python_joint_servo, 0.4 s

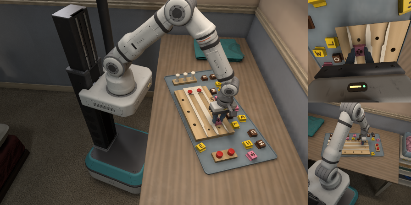R joints -1 39 106 0 35 56, 582 7 49, 0 0 -100, -83 -56 0, 27. Torso joints 479. Base. Camera 512 -708 826, -25 66 -71, 93 36 1
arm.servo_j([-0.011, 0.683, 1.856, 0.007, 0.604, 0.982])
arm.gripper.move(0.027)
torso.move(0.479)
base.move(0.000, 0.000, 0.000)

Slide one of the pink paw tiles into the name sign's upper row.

arm.servo_j([-0.015, 0.682, 1.858, 0.007, 0.603, 0.987])
arm.gripper.move(0.039)
